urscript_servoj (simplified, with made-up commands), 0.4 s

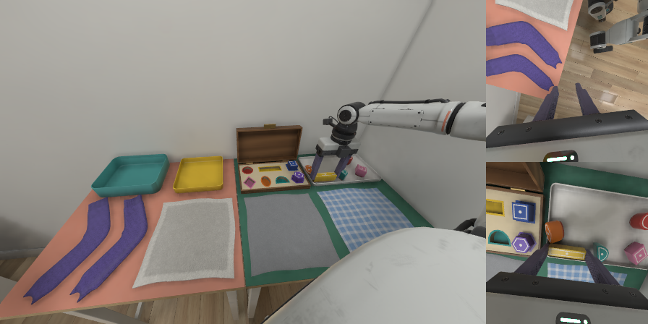R joints -27 100 9 87 100 -73 24, 379 -571 815, 0 0 -100, -43 -90 0, 89. L joints 95 65 -82 115 98 -101 -39, 400 300 934, 0 0 -100, -100 0 0, 44. Torso joints 294. Base. Head -31 39. Camera 143 -44 1274, 66 -40 -64, -51 -86 0
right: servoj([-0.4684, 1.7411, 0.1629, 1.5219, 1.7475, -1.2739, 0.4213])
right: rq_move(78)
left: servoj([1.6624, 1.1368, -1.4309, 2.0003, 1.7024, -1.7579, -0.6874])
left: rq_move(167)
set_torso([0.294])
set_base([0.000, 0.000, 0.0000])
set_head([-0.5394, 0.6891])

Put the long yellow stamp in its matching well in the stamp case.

right: servoj([-0.4205, 1.7342, 0.1551, 1.5263, 1.7384, -1.3142, 0.4240])
right: rq_move(98)
left: servoj([1.6622, 1.1379, -1.4307, 2.0008, 1.7025, -1.7576, -0.6879])
set_base([0.000, 0.000, 0.0003])
